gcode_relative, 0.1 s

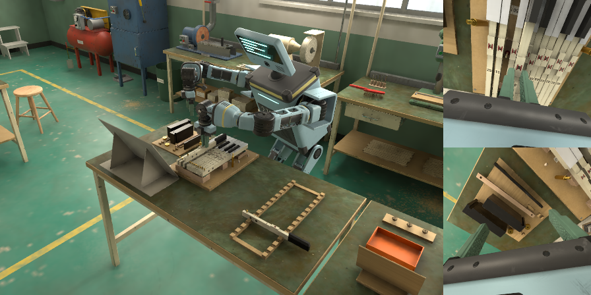R 490 -288 223, 0 0 -100, 35 94 0, 110. L 545 -37 130, 0 0 -100, -27 96 0, 12. Base. Camera 1375 1306 1032, -49 -71 -50, -83 56 1

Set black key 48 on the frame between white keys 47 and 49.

T2 G91 G1 X-0.1 Y-0.3 Z-3.3 A0.0 B0.0 C0.0 S0.0
